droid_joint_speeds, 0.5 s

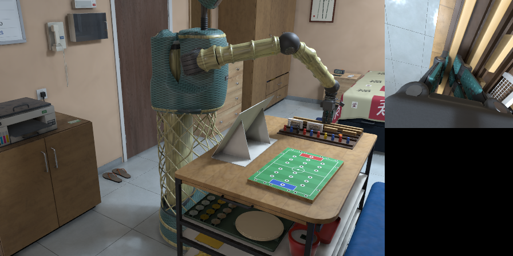R joints 106 -9 41 70 131 52 70, 801 204 39, 0 0 -100, -22 -97 0, 13. Torso joints 725. Base. Camera 827 -1996 749, -37 86 -34, 92 39 -1

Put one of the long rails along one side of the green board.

[0.12, 0.07, 0.03, 0.10, 0.03, 0.04, -0.09, 1.00, 0.001, 0.000, 0.000, 0.000]
